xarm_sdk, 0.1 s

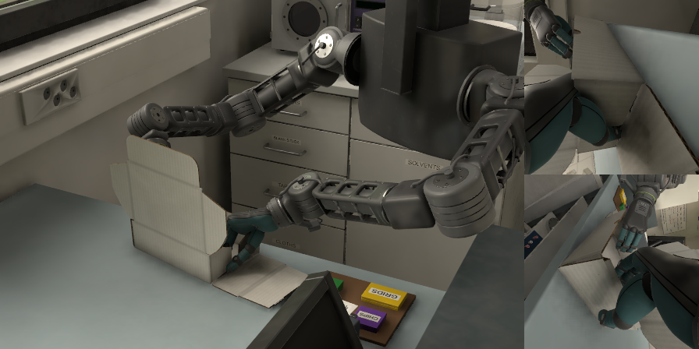R 564 -258 49, 54 20 -82, -25 97 7, 38, tips 16 23 124, 24 77 126, 6 75 125, -10 40 63. L 535 -44 17, 74 15 -66, -25 97 -6, 0, tips 14 -36 125, 20 -49 123, 4 -51 124, -13 -51 121. Base. Camera 1294 1048 859, -55 -71 -43, -79 62 -1
right.set_servo_cartesian([563.5, -258.2, 48.8, 174.9, 34.6, -168.3])
right.set_gripper_position(338)
right.move_thumb(15.6, 23.3, 124.0)
right.move_index(23.8, 77.5, 125.5)
right.move_middle(6.3, 75.4, 124.8)
right.move_ring(-9.7, 40.3, 62.8)
left.set_servo_cartesian([535.5, -43.8, 17.3, -175.2, 48.7, -161.7])
left.set_gripper_position(0)
left.move_thumb(14.1, -36.0, 124.6)
left.move_index(19.6, -48.7, 123.5)
left.move_middle(4.1, -50.6, 123.5)
left.move_ring(-12.5, -50.6, 120.9)
base.move(0.0, 0.0, 0.0)

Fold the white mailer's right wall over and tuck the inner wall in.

right.set_servo_cartesian([561.7, -257.9, 46.5, 176.1, 35.3, -168.3])
right.set_gripper_position(275)
right.move_thumb(15.6, 26.7, 123.5)
right.move_index(23.3, 70.7, 125.0)
right.move_middle(6.3, 72.5, 124.3)
right.move_ring(-9.7, 41.3, 61.8)
left.set_servo_cartesian([533.3, -35.3, -6.8, -176.6, 49.1, -162.6])
left.move_thumb(16.2, -52.0, 119.1)
left.move_index(20.1, -44.8, 122.2)
left.move_middle(4.2, -49.8, 123.1)
left.move_ring(-12.4, -49.5, 120.4)
